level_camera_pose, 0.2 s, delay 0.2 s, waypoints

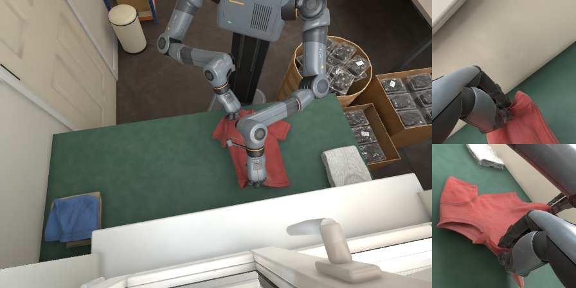R 79 861 499, -2 100 2, 62 3 -78, 0, tips 16 44 121, 24 57 124, 6 56 124, -13 51 121. L 146 860 194, 4 99 -13, -17 13 98, 0, tips 16 -40 122, 24 -53 125, 6 -51 125, -13 -48 121. Base. Camera 974, 1 93 38, 100 -1 0
R520715375498600502562503422000t500500500i500500500m500500500r500500500 L537715299504599487483513598000t500500500i500500500m500500500r500500500 B500500500

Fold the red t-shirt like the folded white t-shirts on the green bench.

R520714375t506526486i498481491m500489495 L536714299t506467483i498524488m500512493r500500501 B500500501
